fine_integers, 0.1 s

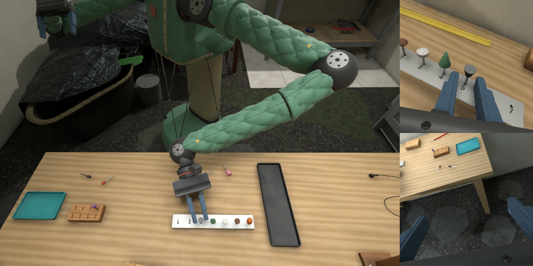R 583 -24 1128, 47 57 -67, 71 -70 -10, 110. L 609 742 831, 43 82 -39, 89 -46 0, 23. Camera 741 901 1473, -43 -47 -77, -72 69 -2
58349,-2406,112806,-23803,-9314,-9908,11000,60881,74249,83128,-19040,-11561,-12634,2292

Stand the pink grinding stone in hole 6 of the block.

58355,-2406,112802,-23792,-9310,-9922,11000,60752,73939,83316,-19022,-11561,-12644,2291
